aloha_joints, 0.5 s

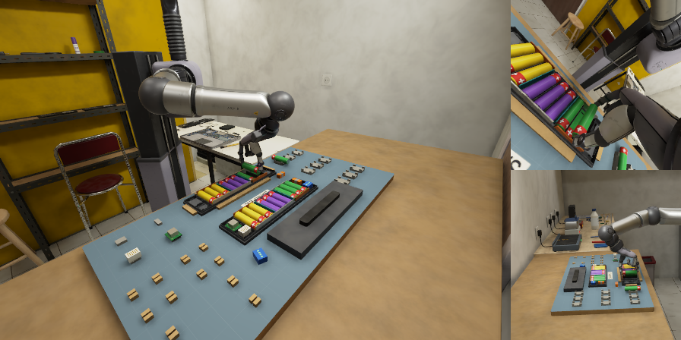R joints 92 80 81 85 -63 -110 -132, 354 -383 65, 0 0 -100, -77 64 0, 41, tips 13 2 105, 13 74 106, 5 37 53, -9 36 47. Torso joints 755. Base. Camera 420 -1004 350, -8 90 -44, 100 7 -4
[1.610, 1.403, 1.415, 1.490, -1.092, -1.911, -2.310, 0.51, 0.013, 0.002, 0.105, 0.013, 0.074, 0.106, 0.005, 0.037, 0.053, -0.009, 0.036, 0.047, 0.755, 0.000, 0.000, 0.000]

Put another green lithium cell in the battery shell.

[1.600, 1.407, 1.406, 1.499, -1.093, -1.893, -2.314, 0.32, 0.013, 0.013, 0.105, 0.013, 0.064, 0.106, 0.005, 0.037, 0.053, -0.009, 0.036, 0.047, 0.755, 0.000, 0.000, 0.000]
